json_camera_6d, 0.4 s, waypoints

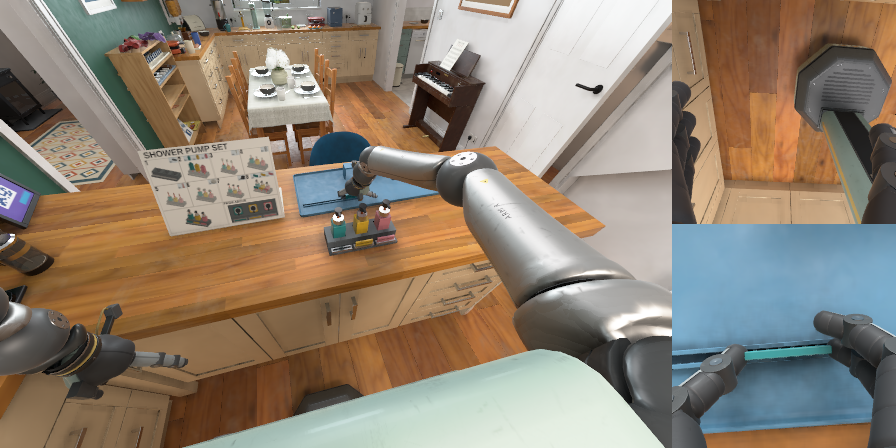R 68 -122 943, -10 19 98, 98 -17 14, 58, tips 0 -36 144, 23 30 145, 0 40 147, -23 97 134. L -405 305 464, 0 66 75, 98 -16 15, 126, tips 0 76 145, 23 -74 147, 0 -74 147, -23 -74 147. Base. Camera 1589, 0 -67 -75
{"right": {"position": [0.068, -0.122, 0.943], "rotation": [-0.196, -0.967, 0.163, 0.975, -0.175, 0.136], "gripper": 0.058, "thumb": [0.000, -0.036, 0.144], "index": [0.023, 0.030, 0.145], "middle": [0.000, 0.040, 0.147], "ring": [-0.023, 0.097, 0.134]}, "left": {"position": [-0.405, 0.305, 0.464], "rotation": [-0.216, -0.730, 0.648, 0.976, -0.159, 0.146], "gripper": 0.126, "thumb": [0.000, 0.076, 0.145], "index": [0.023, -0.074, 0.147], "middle": [0.000, -0.074, 0.147], "ring": [-0.023, -0.074, 0.147]}, "base": [0.000, 0.000, 0.000]}

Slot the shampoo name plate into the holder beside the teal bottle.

{"right": {"position": [0.068, -0.123, 0.942], "rotation": [-0.196, -0.967, 0.163, 0.975, -0.174, 0.137], "gripper": 0.062, "thumb": [0.000, -0.039, 0.144], "index": [0.023, 0.037, 0.146], "middle": [0.000, 0.040, 0.147], "ring": [-0.023, 0.100, 0.131]}, "left": {"position": [-0.405, 0.305, 0.464], "rotation": [-0.216, -0.730, 0.648, 0.976, -0.159, 0.147], "gripper": 0.126, "thumb": [0.000, 0.076, 0.145], "index": [0.023, -0.074, 0.147], "middle": [0.000, -0.074, 0.147], "ring": [-0.023, -0.074, 0.147]}, "base": [0.000, 0.000, 0.000]}
